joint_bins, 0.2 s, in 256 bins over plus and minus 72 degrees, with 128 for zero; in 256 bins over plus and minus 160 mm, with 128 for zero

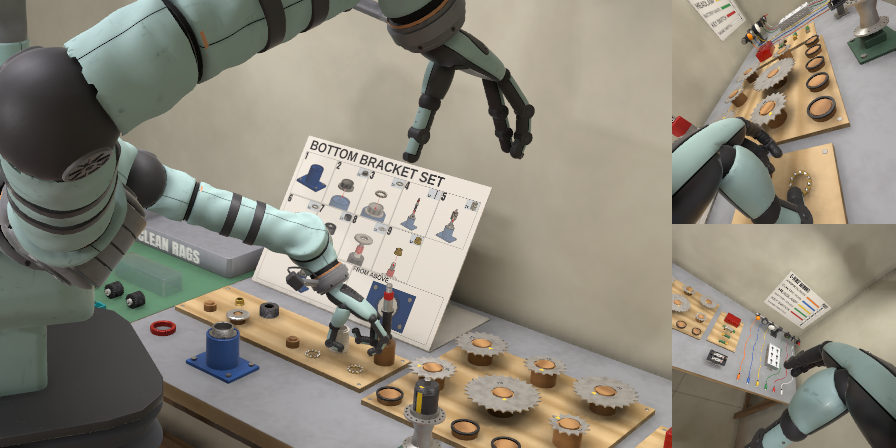R joints 49 131 -22 105 150 -87 38, 331 -430 588, 0 0 -100, 100 0 0, 81, tips 13 -10 103, 18 89 104, 3 90 105. L joints 44 37 -51 55 100 -46 -14, 558 210 38, -11 -16 -98, -83 56 0, 23, tips 13 -15 90, 14 -64 91, 5 -37 62. Torso joints 373. Base. Camera -165 -1240 858, 40 85 -35, 91 -41 5

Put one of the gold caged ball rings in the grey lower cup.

128 128 128 128 128 128 128 255 128 128 128 128 128 128 128 128 128 127 122 130 117 131 129 118 75 128 128 128 128 128 128 128 128 128 128 128 128 128
